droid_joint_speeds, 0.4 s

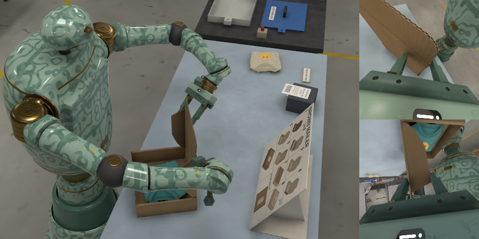R joints 88 19 -90 43 -85 126 26, 515 -96 241, -57 59 -57, -71 -71 -4, 56. L joints 81 47 -78 95 155 -95 128, 426 129 244, -38 -63 -67, -84 54 -3, 59. Torso joints 357. Base. Camera 829 -1092 1366, -25 71 -66, 95 32 -1

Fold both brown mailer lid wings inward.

[0.00, 0.00, 0.00, 0.00, 0.00, 0.00, 0.01, 0.56, -0.10, 0.11, 0.05, 0.07, -0.03, 0.19, -0.02, 0.54, 0.000, 0.000, 0.000, 0.000]
